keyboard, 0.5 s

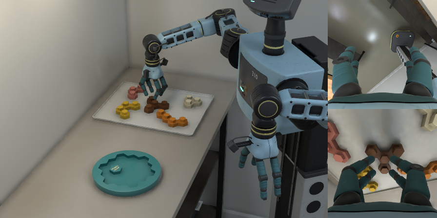R -59 1103 1992, 0 100 1, 78 0 -62, 31, tips 19 -23 131, 19 23 131, -19 23 131, -19 -23 131. L 228 855 1098, 0 100 0, -29 0 96, 112, tips 19 66 131, 19 -66 131, -19 -66 131, -19 66 131. Base. Camera 1174, -1 51 86, 100 1 0

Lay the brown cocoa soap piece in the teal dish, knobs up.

R> a4 f8 s12 x1
